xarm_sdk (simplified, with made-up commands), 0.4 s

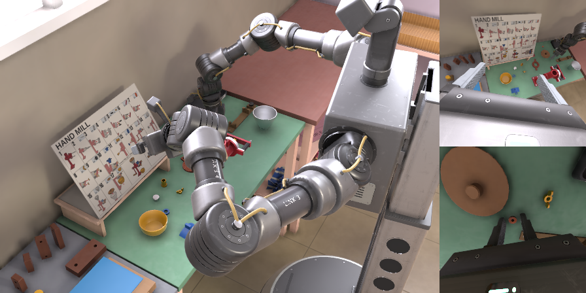R 586 -308 697, -10 -2 -100, 22 -98 0, 32. L 511 272 1116, 60 -45 -66, -60 -80 0, 110. Base. Camera 37 1094 1908, 27 -71 -65, -93 -36 0
right.set_servo_cartesian([586.4, -308.4, 697.5, 179.8, 5.6, 12.4])
right.set_gripper_position(244)
left.set_servo_cartesian([510.9, 271.7, 1116.3, -179.8, -48.9, -37.3])
left.set_gripper_position(850)
base.move(0.0, 0.0, 0.0)

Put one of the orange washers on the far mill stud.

right.set_servo_cartesian([585.7, -309.2, 696.8, 179.8, 5.6, 12.4])
right.set_gripper_position(51)
left.set_servo_cartesian([510.9, 271.9, 1116.2, -179.8, -48.9, -37.3])
